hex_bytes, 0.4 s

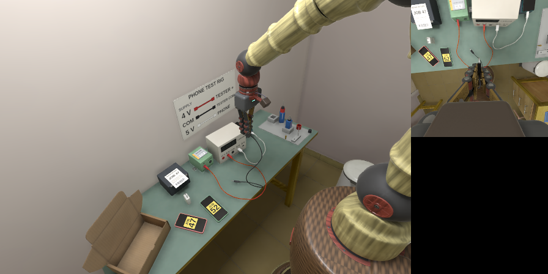R 97 530 667, -3 100 3, 78 0 62, 8. Base. Camera 844, -9 63 77, 99 14 0

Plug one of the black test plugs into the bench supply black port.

9D592DC4A7FD7D6839FFE800800800
